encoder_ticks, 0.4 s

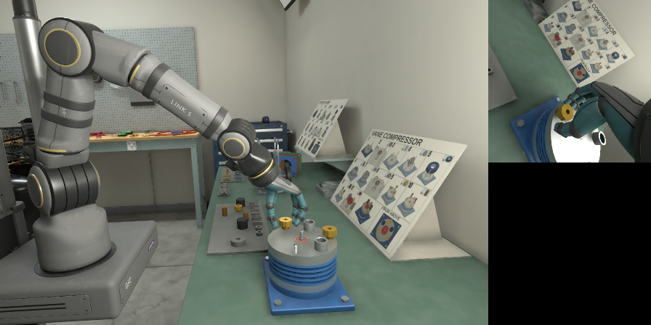R joints 38 14 36 117 16 18 -38, 503 16 117, -1 -1 -100, 95 31 -1, 35, tips 12 15 104, 20 63 106, 5 63 106. Torso joints 486. Base. Camera 407 -560 368, 2 98 -20, 100 -3 -4
2479,2212,2459,3384,2233,2248,1621,35,12,15,104,20,63,106,5,63,106,486,0,0,2048

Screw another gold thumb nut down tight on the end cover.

2615,2488,2628,3112,2157,2655,1072,36,13,15,104,21,63,106,6,63,105,486,0,0,2048
